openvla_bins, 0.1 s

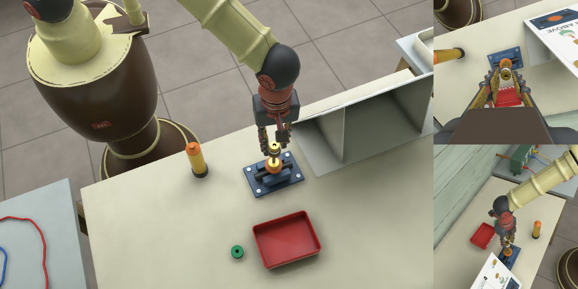R 141 -4 919, 11 49 86, 99 -16 -4, 33. Camera 995, -11 -49 -87

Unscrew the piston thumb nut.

128 128 128 133 149 165 63
